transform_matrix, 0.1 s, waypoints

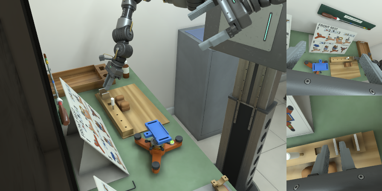R 381 -565 116, 49 -16 -85, -32 -95 0, 22. L 482 26 591, 51 -65 -56, -57 -74 34, 110. Base. Camera 1062 406 843, -58 -59 -56, -71 71 -2
right matrix: 0.809 -0.321 0.493 0.381 -0.275 -0.947 -0.165 -0.565 0.520 -0.002 -0.854 0.116; gripper: 0.022
left matrix: 0.641 -0.572 0.511 0.482 -0.145 -0.745 -0.651 0.026 0.753 0.343 -0.561 0.591; gripper: 0.110
base: 0.000 0.000 0.000

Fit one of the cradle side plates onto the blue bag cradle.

right matrix: 0.809 -0.320 0.494 0.381 -0.275 -0.947 -0.164 -0.565 0.520 -0.003 -0.854 0.112
left matrix: 0.641 -0.572 0.512 0.482 -0.145 -0.745 -0.651 0.026 0.754 0.343 -0.561 0.590
base: -0.001 0.000 0.000
